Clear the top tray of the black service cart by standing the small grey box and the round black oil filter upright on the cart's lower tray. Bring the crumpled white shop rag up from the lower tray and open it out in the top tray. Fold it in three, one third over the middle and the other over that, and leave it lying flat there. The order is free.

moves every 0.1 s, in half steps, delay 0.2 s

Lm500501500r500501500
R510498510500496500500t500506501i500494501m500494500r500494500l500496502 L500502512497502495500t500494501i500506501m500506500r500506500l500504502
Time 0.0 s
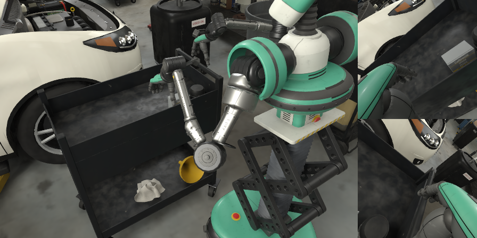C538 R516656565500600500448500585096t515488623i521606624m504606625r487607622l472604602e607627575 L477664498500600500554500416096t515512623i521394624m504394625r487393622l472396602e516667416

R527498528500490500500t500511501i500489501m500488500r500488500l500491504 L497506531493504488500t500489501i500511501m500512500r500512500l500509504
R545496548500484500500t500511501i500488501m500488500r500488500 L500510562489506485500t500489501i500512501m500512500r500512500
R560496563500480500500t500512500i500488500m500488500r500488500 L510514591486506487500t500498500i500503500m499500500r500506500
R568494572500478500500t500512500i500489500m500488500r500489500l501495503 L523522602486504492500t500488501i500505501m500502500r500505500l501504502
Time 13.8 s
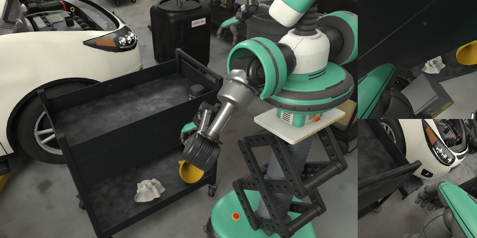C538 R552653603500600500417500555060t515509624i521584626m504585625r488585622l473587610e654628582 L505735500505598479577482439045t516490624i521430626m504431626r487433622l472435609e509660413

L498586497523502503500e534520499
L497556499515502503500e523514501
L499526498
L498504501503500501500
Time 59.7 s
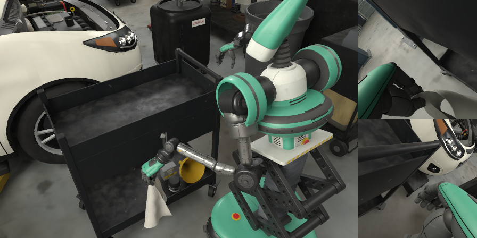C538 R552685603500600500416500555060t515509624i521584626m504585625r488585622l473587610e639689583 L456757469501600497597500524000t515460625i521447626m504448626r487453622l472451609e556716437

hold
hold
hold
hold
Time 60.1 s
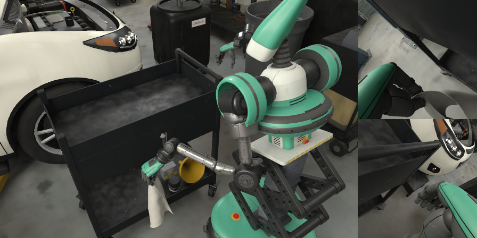C538 R552685603500600500416500555060t515509624i521584626m504585625r488585622l473587610e639689583 L456757469501600497597500524000t515460625i521447626m504448626r487453622l472451609e556716437

hold
hold
hold
hold
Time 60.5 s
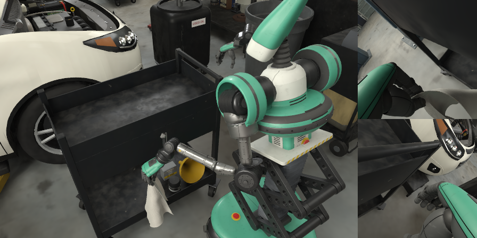C538 R552685603500600500416500555060t515509624i521584626m504585625r488585622l473587610e639689583 L456757469501600497597500524000t515460625i521447626m504448626r487453622l472451609e556716437

hold
hold
hold
hold
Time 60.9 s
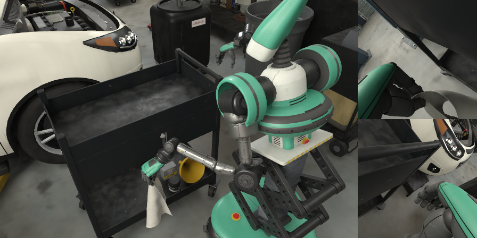C538 R552685603500600500416500555060t515509624i521584626m504585625r488585622l473587610e639689583 L456757469501600497597500524000t515460625i521447626m504448626r487453622l472451609e556716437

hold
hold
hold
hold
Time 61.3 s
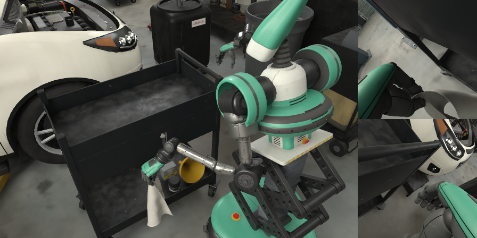C538 R552685603500600500416500555060t515509624i521584626m504585625r488585622l473587610e639689583 L456757469501600498597500524000t515460625i521447626m504448626r487453622l472451609e556716437

hold
hold
hold
hold
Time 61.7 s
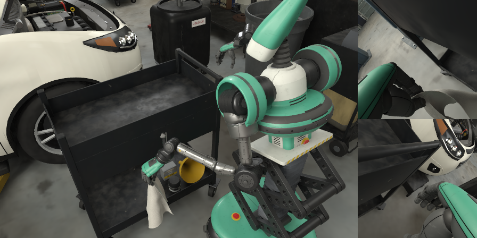C538 R552685603500600500416500555060t515509624i521584626m504585625r488585622l473587610e639689583 L456757469501600498597500524000t515460625i521447626m504448626r487453622l472451609e556716437

hold
hold
hold
hold
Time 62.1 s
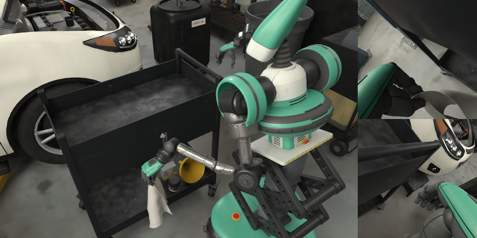C538 R552685603500600500416500555060t515509624i521584626m504585625r488585622l473587610e639689583 L456757469501600498597500524000t515460625i521447626m504448626r487453622l472451609e556716437

hold
hold
hold
hold
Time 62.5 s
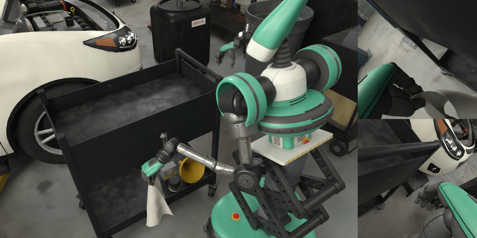C538 R552685603500600500416500555060t515509624i521584626m504585625r488585622l473587610e639689583 L456757469501600498597500524000t515460625i521447626m504448626r487453622l472451609e556716437

hold
hold
hold
hold
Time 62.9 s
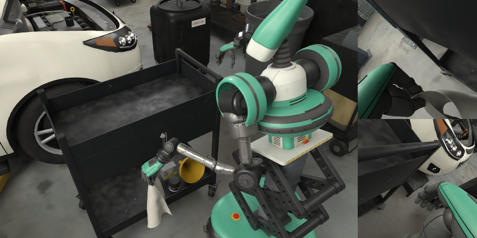C538 R552685603500600500416500555060t515509624i521584626m504585625r488585622l473587610e639689583 L456757469501600498597500524000t515460625i521447626m504448626r487453622l472451609e556716437

hold
hold
hold
hold
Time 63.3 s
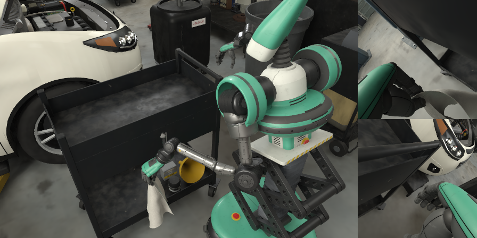C538 R552685603500600500416500555060t515509624i521584626m504585625r488585622l473587610e639689583 L456757469501600498597500524000t515460625i521447626m504448626r487453622l472451609e556716437

hold
hold
hold
hold
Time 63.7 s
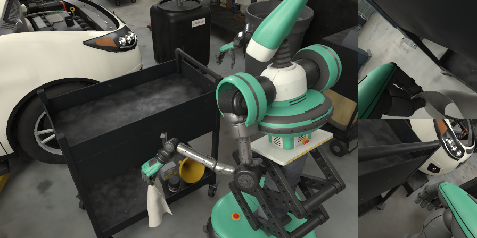C538 R552685603500600500416500555060t515509624i521584626m504585625r488585622l473587610e639689583 L456757469501600498597500524000t515460625i521447626m504448626r487453622l472451609e556716437

hold
hold
hold
hold
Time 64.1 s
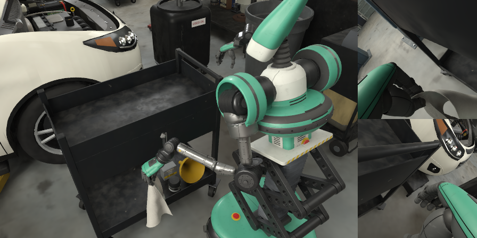C538 R552685603500600500416500555060t515509624i521584626m504585625r488585622l473587610e639689583 L456757469501600498597500524000t515460625i521447626m504448626r487453622l472451609e556716437

hold
hold
hold
hold
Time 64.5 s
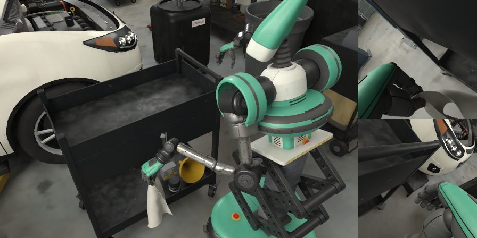C538 R552685603500600500416500555060t515509624i521584626m504585625r488585622l473587610e639689583 L456757469501600498597500524000t515460625i521447626m504448626r487453622l472451609e556716437

hold
hold
hold
hold
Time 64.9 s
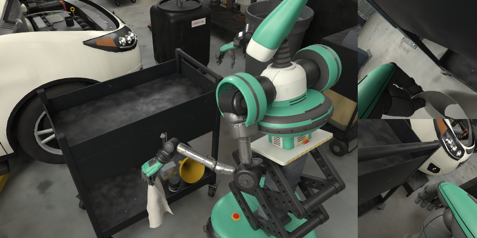C538 R552685603500600500416500555060t515509624i521584626m504585625r488585622l473587610e639689583 L456757469501600498597500524000t515460625i521447626m504448626r487453622l472451609e556716437

hold
hold
hold
hold
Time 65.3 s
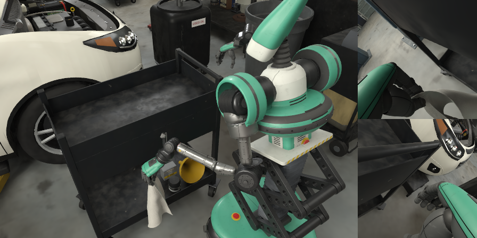C538 R552685603500600500416500555060t515509624i521584626m504585625r488585622l473587610e639689583 L456757469501600498597500524000t515460625i521447626m504448626r487453622l472451609e556716437

hold
hold
hold
hold
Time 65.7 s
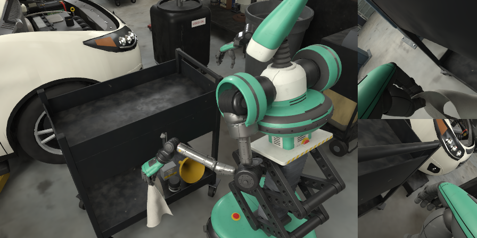C538 R552685603500600500416500555060t515509624i521584626m504585625r488585622l473587610e639689583 L456757469501600498597500524000t515460625i521447626m504448626r487453622l472451609e556716437

hold
hold
hold
hold
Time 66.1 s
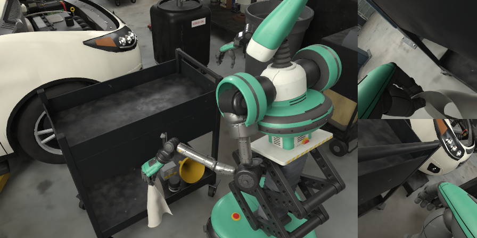C538 R552685603500600500416500555060t515509624i521584626m504585625r488585622l473587610e639689583 L456757469501600498597500524000t515460625i521447626m504448626r487453622l472451609e556716437

hold
hold
hold
R494490494500504504500t500498500i500502500m500502500r500502500l500502500 L495470499507504500500e487488466
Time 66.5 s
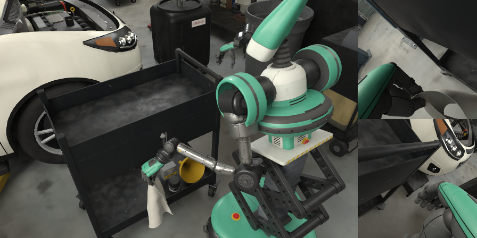C538 R552685603500600500416500555060t515509624i521584626m504585625r488585622l473587610e639689583 L456757469501600498597500524000t515460625i521447626m504448626r487453622l472451609e556716437

R488482486501508509500 L490436499515508503500e476474438
R480472477501510513500t500498500 L486406499525512504500e476472438
R477468472503512517500 L486392499531514505500e483480459
R473466469502514520500 L484384500532514507500e482488473
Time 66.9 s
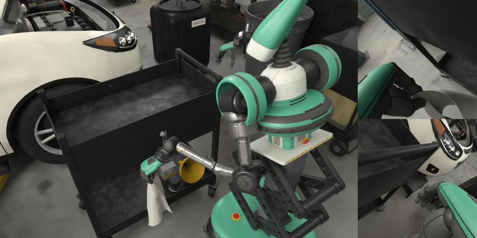C538 R551683602497600500418498557062t515508624i521586626m504586625r488586622l473589609e638689583 L454751469500600502598500522000t515460625i521447626m504448626r487453622l472451609e553714431

R471464470502514520500 L484384500531514505500
R471464470500514521500 L485384502531514505500
R471466470500514521500 L488384503529514506500
R473468469500514521500 L491386505528514505500
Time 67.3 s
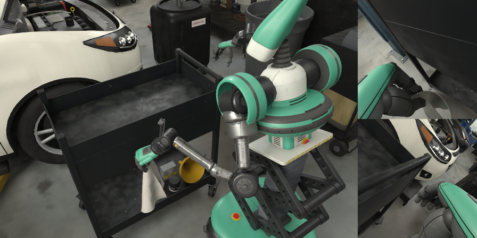C538 R545677596485599502424487564064t515507624i521586626m504586625r488587622l473589609e633690583 L451729470498597523599500512000t515460625i521447626m504448626r487453622l472451609e549711424

R473470469500512521500 L492386507526512506500
R473470469501512522500 L495386507525512504500
R473472469501512522500 L499386510524512505500
R475474468500512521500 L500386512524512505500t505463481
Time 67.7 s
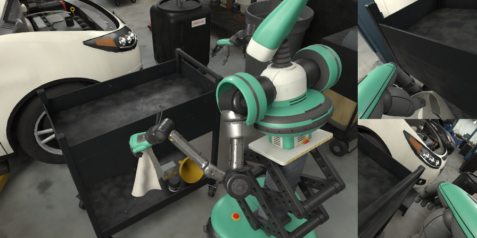C538 R539670590471596505433476571064t515507624i521586626m504586625r488587622l473589609e628691582 L449705471497591542600502503000t515460625i521447626m504447626r487453622l472451609e540710423

R475476468499512522500 L501388513521510504500
R472478468499512522500 L505388516518510503500
R472482468499512522500 L507388517516510504500
R472486468499510522500 L509386520515508503500
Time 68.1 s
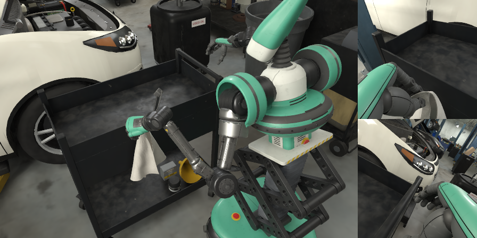C538 R533664584457590508444467576064t515507624i521586626m504586625r488587622l473589609e622692580 L449682474498583556600505496000t515460625i521447626m504447626r487453622l472451609e526709424

R474488467500510523500 L510386522514506501500
R474492467500510523500 L514388524510506501500
R474494467500510523500e485510486 L515388526508504502500
R474496467499510522500e490500494 L517390529505504501500
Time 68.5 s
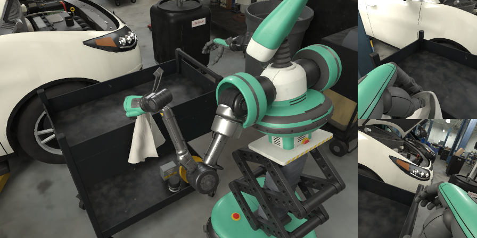C538 R527661578445582511456460580064t515507624i521586626m504586625r488587622l473589609e617695576 L451658478500576564599508491000t514460625i521448626m504447626r487453622l472451609e508700423

R474498467497508523500e492494502 L518390531504502500500
R473500465498508524500e491500496 L521390536502500499500
R474504467498508524500 L524392542499498498500
R474504467498508524500 L525398550495496496500
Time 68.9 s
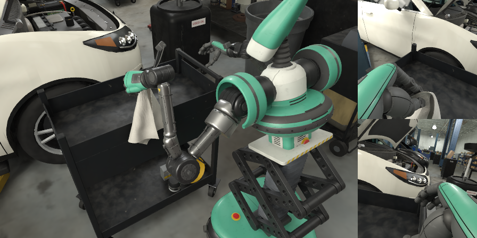C538 R521660571433573515469454583064t515507624i521586626m504586625r488587622l473589609e615695575 L455636484501574567599509489000t514460625i521448626m504447626r487453622l472451609e491684423

R474506467499508522500 L523406560494494497500
R476508466500506523500 L522420570491490496500
R476510466500506523500 L520436579490486494500
R477512467498506524500 L521454587487484494500
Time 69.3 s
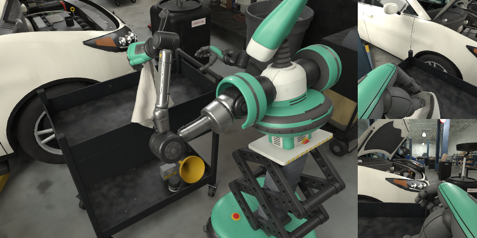C538 R515660564423561518481451585064t515507624i521586626m504587625r488587622l473589609e612698571 L460615494501576565599506491000t514460625i521448626m504447626r487453622l472451609e480658424

R477514467498506524500 L519468593485482495500
R478516469498504524500e498514480 L516478595484480496500
R479516471501502525500e500512484 L516484595484480496500
R481516472501502525500e500512484 L515488586485482497500
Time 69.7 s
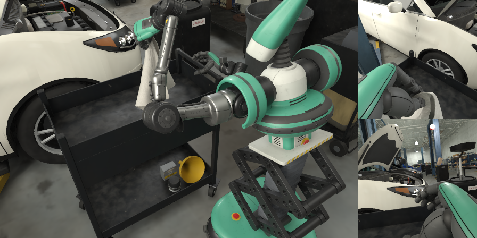C538 R510662558415547521494450586064t515507624i521586626m504587625r488587622l473589609e610702565 L464605511497582558600502502000t515460625i521448626m504447626r487453622l472451609e478633431

R481520472501502525500 L513492575486484496500e525416550
R482520473500500523500 L509494567489484497500e534418543
R487520477501498522500 L508494562492484498500e540422541
R492516482501498518500 L509498559490486499500e539432544
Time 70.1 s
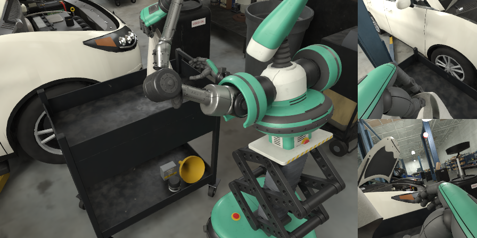C538 R505665552408532523504449586064t515507624i521586626m504587625r488587622l473589609e609705562 L466603528493588547599500515000t515460625i521448626m504447626r487453622l472451609e480614443

R494514490500500512500 L508500553492488498500e538444545
R497506495500500507500 L503500533495492499500e524466530
R498502497
hold
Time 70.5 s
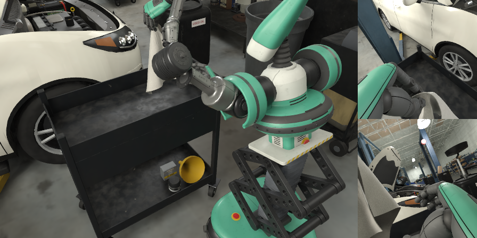C538 R503668548405520523509449586064t515507624i521586626m504587625r488587622l473589609e610707559 L468603539490591540597500524000t515460625i521448626m504447626r487453622l472451609e488600452

hold
L502498499
hold
hold
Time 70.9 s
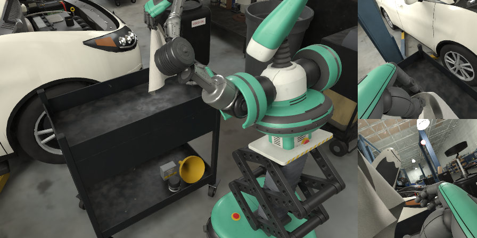C538 R502668548404518522510450586064t515507624i521586626m504587625r488587622l473589609e610707559 L468603541489591539596500527000t515460625i521448626m504447626r487453622l472451609e490598453

R501498502 L503498501
hold
hold
hold
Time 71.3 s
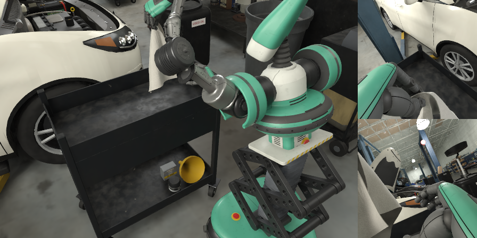C538 R503668548404518522510450586064t515507624i521586626m504587625r488587622l473589609e610707559 L468603542489591539596500527000t515460625i521448626m504447626r487453622l472451609e490598453

hold
E500493
E502471
E504438
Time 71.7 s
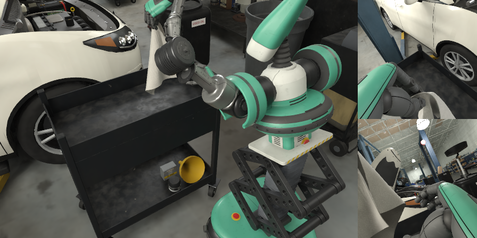C538 R503668548404518522510450586064t515507624i521586626m504587625r488587622l473589609e610707559 L468603542489591539596500527000t515460625i521448626m504447626r487453622l472451609e490598453

E506407
E507389
E506391
E505413
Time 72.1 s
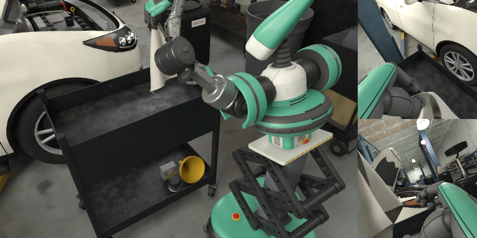C538 R503668548404518522510450586064t515507624i521586626m504587625r488587622l473589609e610707559 L468603542489591539596500527000t515460625i521448626m504447626r487453622l472451609e490598453

hold
hold
hold
hold
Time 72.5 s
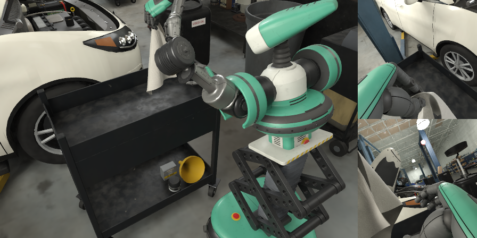C538 R503668548404518522510450586064t515507624i521586626m504587625r488587622l473589609e610707559 L468603542489591539596500527000t515460625i521448626m504447626r487453622l472451609e490598453

hold
hold
hold
hold
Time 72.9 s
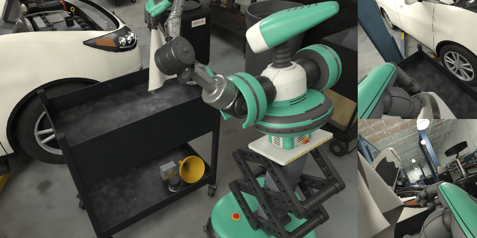C538 R503668548404518522510450586064t515507624i521586626m504587625r488587622l473589609e610707559 L468603542489591539596500527000t515460625i521448626m504447626r487453622l472451609e490598453

hold
hold
hold
hold
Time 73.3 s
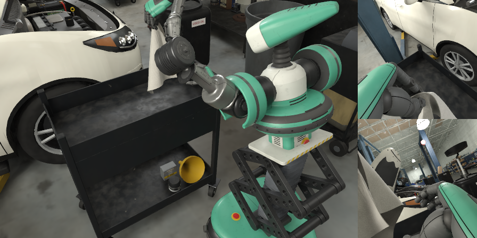C538 R503668548404518522510450586064t515507624i521586626m504587625r488587622l473589609e610707559 L468603542489591539596500527000t515460625i521448626m504447626r487453622l472451609e490598453

hold
hold
hold
hold
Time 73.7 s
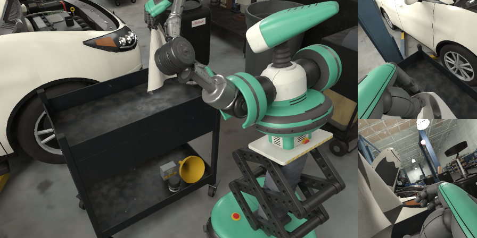C538 R503668548404518522510450586064t515507624i521586626m504587625r488587622l473589609e610707559 L468603542489591539596500527000t515460625i521448626m504447626r487453622l472451609e490598453

hold
hold
hold
hold
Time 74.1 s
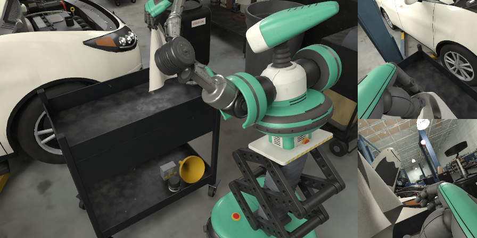C538 R503668548404518522510450586064t515507624i521586626m504587625r488587622l473589609e610707559 L468603542489591539596500527000t515460625i521448626m504447626r487453622l472451609e490598453

hold
hold
hold
hold
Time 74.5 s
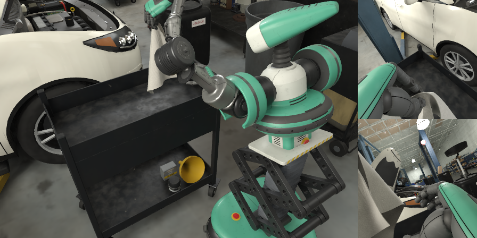C538 R503668548404518522510450586064t515507624i521586626m504587625r488587622l473589609e610707559 L468603542489591539596500527000t515460625i521448626m504447626r487453622l472451609e490598453

hold
hold
hold
hold
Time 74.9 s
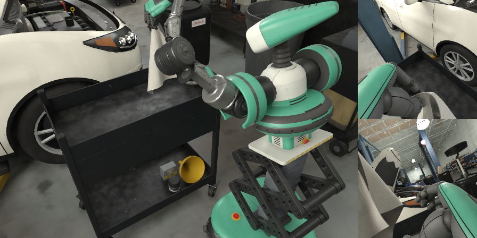C538 R503668548404518522510450586064t515507624i521586626m504587625r488587622l473589609e610707559 L468603542489591539596500527000t515460625i521448626m504447626r487453622l472451609e490598453

hold
hold
hold
hold
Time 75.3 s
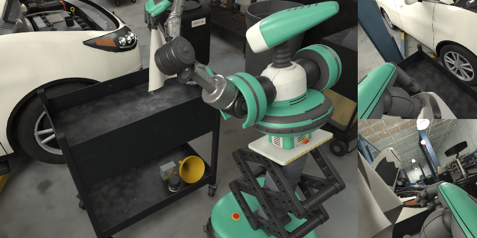C538 R503668548404518522510450586064t515507624i521586626m504587625r488587622l473589609e610707559 L468603542489591539596500527000t515460625i521448626m504447626r487453622l472451609e490598453

L500504500493502499500
L501510502487504498500
L500514504480506497500
L500516504478508496500
L499518503473510496500
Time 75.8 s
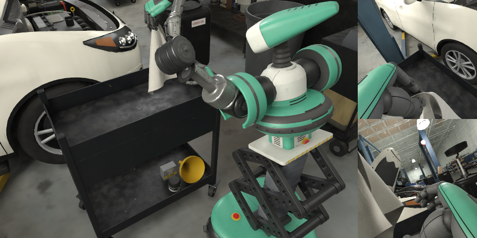C538 R503668548404518523510450586064t515507624i521586626m504587625r488587622l473589609e610707559 L468604542491593535597500525000t515460625i521448626m504447626r487453622l472451609e490597455

L499520503472510494500
L500520504474510493500
L499520503475510495500
L499520503475510495500
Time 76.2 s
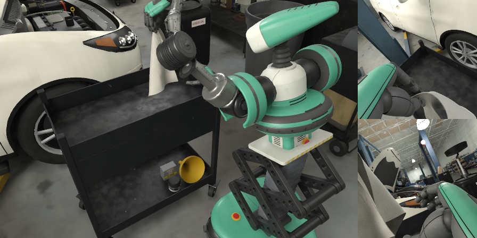C538 R503668548404518523510450586064t515507624i521586626m504587625r488587622l473589609e610707559 L468607542494598521598501520000t515460625i521448626m504447626r487453622l472451609e491596459

L499520503475510495500
L500516504478508496500
L499512503483506498500
hold
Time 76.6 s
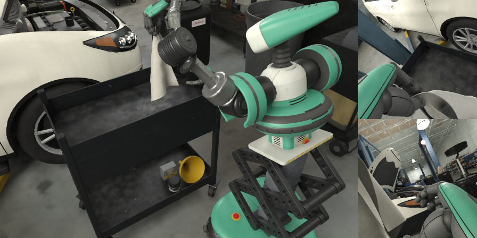C538 R503668548404518523510450586064t515507624i521586626m504587625r488587622l473589609e610707559 L468612542500600501599500512000t515460625i521447626m504447626r487453622l472451609e492595465

hold
hold
L502500499
hold
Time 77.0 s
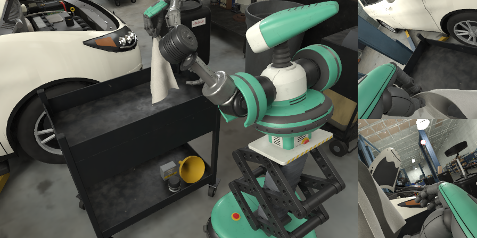C538 R503668548404518522510450586064t515507624i521586626m504587625r488587622l473589609e610707559 L468614542501600493600500510000t515460625i521447626m504447626r487453622l472451609e492595467

hold
L500498500
hold
hold
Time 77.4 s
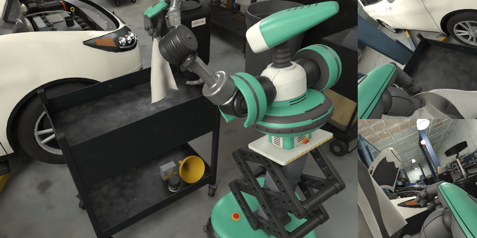C538 R503668548404518522510450586064t515507624i521586626m504587625r488587622l473589609e610707559 L468614542501600493600500510000t515460625i521447626m504447626r487453622l472451609e492595467

hold
hold
hold
hold
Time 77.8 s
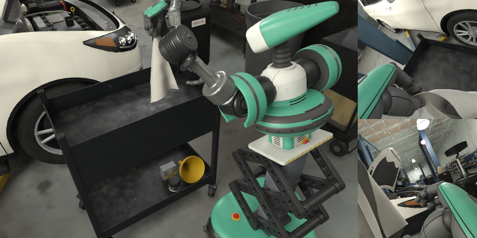C538 R503668548404518522510450586064t515507624i521586626m504587625r488587622l473589609e610707559 L468614542501600493600500510000t515460625i521447626m504447626r487453622l472451609e492595467

hold
hold
hold
hold
